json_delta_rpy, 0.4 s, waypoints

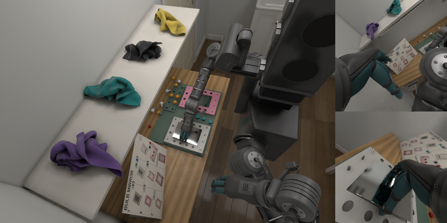R 367 -12 43, 10 6 -99, -1 100 6, 96, tips 15 -22 117, 21 114 119, 4 113 122, -13 113 118. L 72 374 574, 0 0 -100, -100 0 0, 96, tips 15 12 123, 21 -106 124, 4 -106 125, -13 -107 122. Base. Camera 159 537 1250, 28 -47 -84, -93 -36 -11

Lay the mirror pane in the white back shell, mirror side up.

{"right": {"position": {"x": -2.0, "y": -1.0, "z": -0.7}, "thumb": {"thumb_x": -1.3, "thumb_y": 7.2, "thumb_z": 1.9}, "index": {"index_x": 0.3, "index_y": -6.8, "index_z": 2.7}, "middle": {"middle_x": 0.4, "middle_y": -7.7, "middle_z": 1.7}, "ring": {"ring_x": 0.9, "ring_y": -3.4, "ring_z": 1.2}}}
